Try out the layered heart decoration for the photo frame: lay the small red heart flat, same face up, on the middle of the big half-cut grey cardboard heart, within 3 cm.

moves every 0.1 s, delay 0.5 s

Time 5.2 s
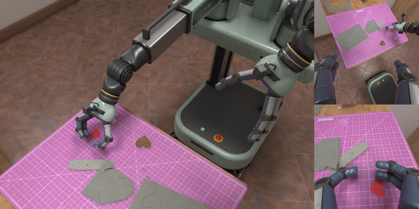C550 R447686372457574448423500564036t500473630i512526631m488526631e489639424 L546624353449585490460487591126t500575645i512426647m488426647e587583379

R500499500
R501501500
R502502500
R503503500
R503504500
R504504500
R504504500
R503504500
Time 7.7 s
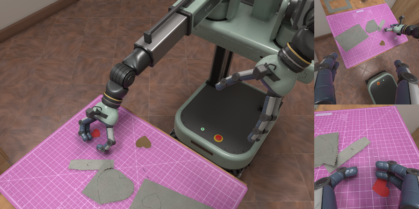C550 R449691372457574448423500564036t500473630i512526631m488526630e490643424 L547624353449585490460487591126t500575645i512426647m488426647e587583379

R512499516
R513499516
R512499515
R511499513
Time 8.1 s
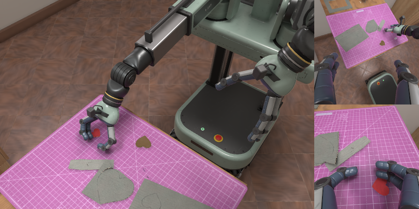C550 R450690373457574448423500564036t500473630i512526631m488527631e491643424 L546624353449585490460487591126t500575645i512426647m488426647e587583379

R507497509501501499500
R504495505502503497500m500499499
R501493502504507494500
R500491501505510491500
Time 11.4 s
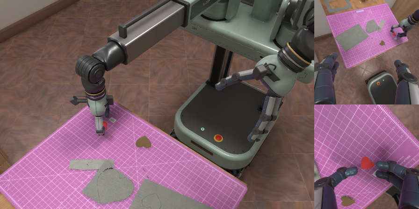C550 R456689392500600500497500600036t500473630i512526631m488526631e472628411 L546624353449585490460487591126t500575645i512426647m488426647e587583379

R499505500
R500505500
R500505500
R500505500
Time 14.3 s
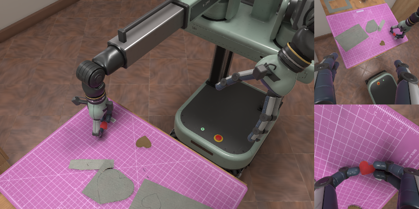C550 R455693392500600500517500599027t500477629i512521630m488521630e471632411 L547624353449585490460487591126t500575645i512426647m488426647e587583379

Ri500500501m500496500
Rt500504500i500499500m500499500
Rt500506499i500499499m500499499
Rt500507499i500498499m500498499
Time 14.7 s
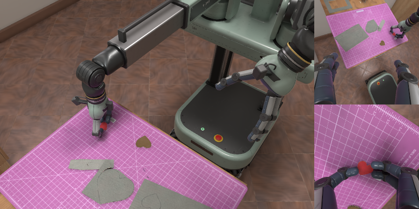C550 R455693392500600500517500599024t500475629i512516630m488517630e471632411 L546624353449585490460487591126t500575645i512426647m488426647e587583379

R501499501
R501497501i500496498
R500493501
R500490500
R500487500
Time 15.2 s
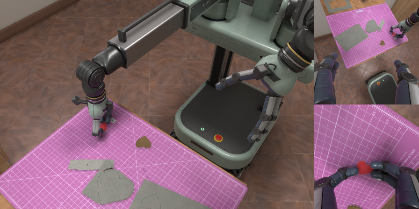C550 R455693392500600500517500599023t500475629i512516631m488516631e471632411 L547624353449585490460487591126t500575645i512426647m488426647e587583379

R500486500
R500488500
hold
hold
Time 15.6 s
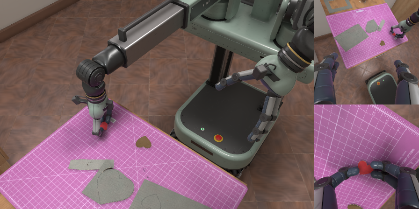C550 R455693392500600500517500599022t500476630i512516631m488516631e472632411 L546624353449585490460487591126t500575645i512426647m488426647e587583379

hold
hold
R501497496499497501500
R502495492498495503500
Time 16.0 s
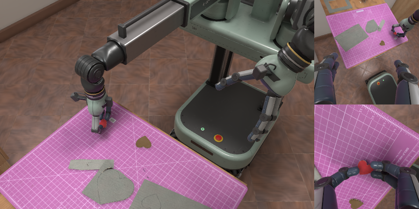C550 R455689392500600500517500599022t500476630i512516631m488516631e471628411 L546624353449585490460487591126t500575645i512426647m488426647e587583379

R504494486498491505500
R505493482497488507500
R507492476497485509500
R508491472496483510500
R508491469495481511500
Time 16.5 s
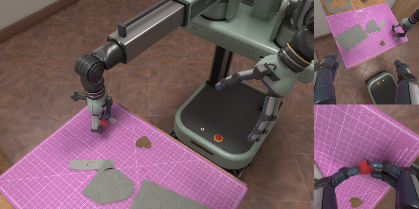C550 R455688392500600500515500599022t500476630i512516631m488516631e472628411 L546624353449585490460487591126t500575645i512426647m488426647e587583379

R509491467495480512500
R509492466495479512500
R509493465495479512500
R509494465495479512500
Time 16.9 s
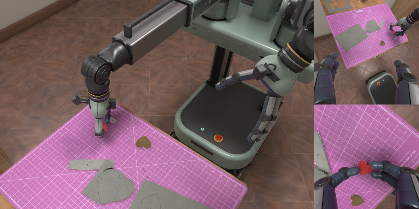C550 R457686386492600496502504600022t500476630i512516631m488516631e476626408 L546624353449585490460487591126t500575645i512426647m488426647e587583379

R509495465495479512500
R509497465495479512500
R509498465495479512500
R509499465495479512500
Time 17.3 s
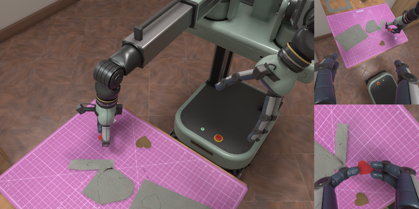C550 R459684375482598489479508598022t500476630i512516631m488516631e483625403 L546624353449585490460487591126t500575645i512426647m488426647e587583379

R509500466495479513500
R509503466495479512500t500505498i500496499m500496499
R508505467495479512500
R507507470495481511500
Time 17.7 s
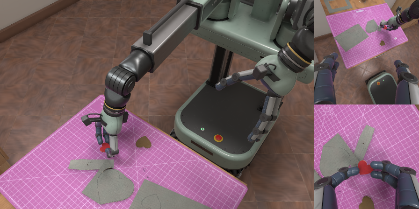C550 R462682363473594478457508590022t500476630i512516631m488516631e490626399 L546624353449585490460487591126t500575645i512426647m488426647e587583379

R506509474495483510500
R505511479496487507500
R504514483497491505500
R503514488498494503500
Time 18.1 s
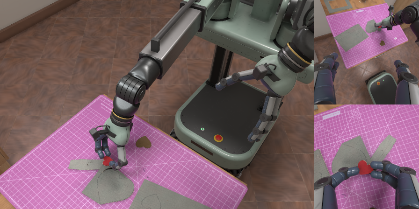C550 R464683352467588467436505577022t500476630i512516631m488516631e496629395 L547624353449585490460487591126t500575645i512426647m488426647e587583379

R502512493499497502500
R501508497
hold
R500501500
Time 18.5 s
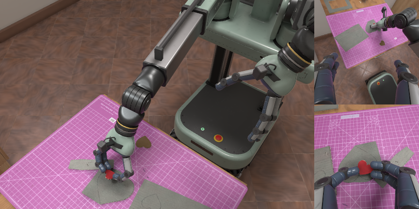C550 R466686343465583457423501564022t500476630i512516631m488515631e498634392 L547624353449585490460487591126t500575645i512426647m488426647e587583379

hold
hold
Rt500503498i500498499m500498499
R500498501t500501500i500499500m500499500
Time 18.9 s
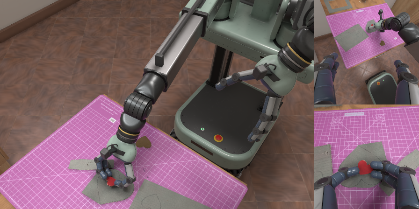C550 R466690341465582455421500561022t500476630i512516631m488515631e499638391 L546624353449585490460487591126t500575645i512426647m488426647e587583379

Rt500498500i500502500m500502500
R500496500t500495500i500505500m500505500
R500493500t500490500i500514500m500514500
R500488501t500490500i500515499m500516499
R501480502499500501500t500494500m500512499
R502473504498500502500t500499500
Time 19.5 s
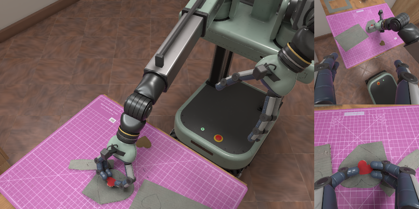C550 R466690341465582455421500561022t500476630i512515631m488515631e499639391 L547624353449585490460487591126t500575645i512426647m488426647e587583379

R504464507496500503500m500502500
R506457511494500504500t500501499
R509452517493500505500t500501499
R511450521493500506500
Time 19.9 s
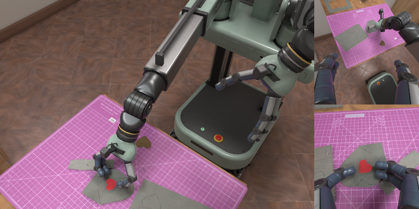C550 R466688341465582455421500561044t500467630i512528631m488528631e499637391 L546624353449585490460487591126t500575645i512426647m488426647e587583379

R513454524493500505500
R513460524494500505500
R512469522495500504500
R510476519496500503500
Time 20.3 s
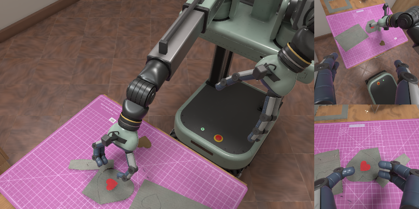C550 R467678343463579452421500561047t500467630i512532630m488532631e501630395 L546624353449585490460487591126t500575645i512426647m488426647e587583379

R506485513497500502500
R503491507
hold
hold
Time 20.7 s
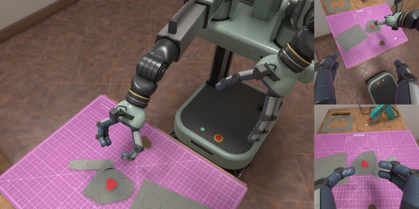C550 R471664349458573446421500561047t500467629i512532630m488532631e507621405 L547624353449585490460487591126t500575645i512426647m488426647e587583379

hold
hold
hold
hold
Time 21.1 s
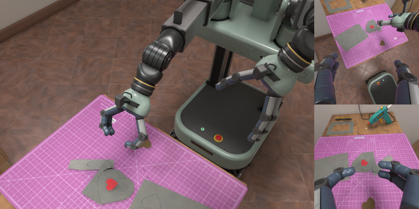C550 R474658354456570443421500561047t500467629i512532630m488532631e511618411 L547624353449585490460487591126t500575645i512426647m488426647e587583379

hold
hold
hold
hold
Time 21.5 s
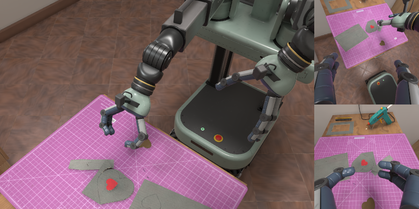C550 R474657354456570443421500561047t500467629i512532630m488532631e511618411 L547624353449585490460487591126t500575645i512426647m488426647e587583379

hold
hold
hold
hold
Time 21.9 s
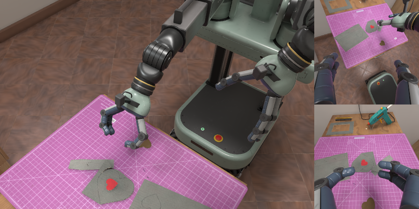C550 R474657354456570443421500561047t500467629i512532630m488532631e511618411 L547624353449585490460487591126t500575645i512426647m488426647e587583379

done
